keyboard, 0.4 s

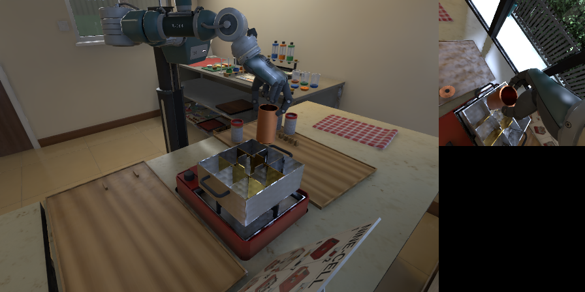R 128 223 580, -1 100 1, 90 1 -43, 46, tips 15 14 125, 24 76 125, 6 74 125, -10 42 56, -22 42 51. Base. Camera 1277, -1 50 86, 100 2 0

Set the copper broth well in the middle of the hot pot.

> a44 f14 s47 q6 x15
